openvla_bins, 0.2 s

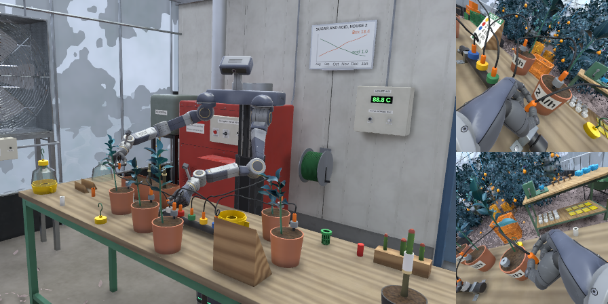R -559 79 1919, 47 67 -58, -81 8 -58, 2, tips 18 34 106, 18 58 108, 6 46 62, -10 44 56, -22 42 51. L -281 237 1693, -84 49 -24, -35 -14 93, 2, tips 18 -35 106, 18 -58 107, 6 -45 63, -11 -43 56, -22 -41 51. Base. Camera 624, 3 -98 -18

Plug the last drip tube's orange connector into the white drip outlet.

128 128 128 128 128 128 0 128 128 128 128 128 128 128 128 128 128 128 128 128 128 128 131 131 130 128 128 128 0 128 128 128 128 128 128 128 128 128 128 128 128 128 128 128 128 128 128
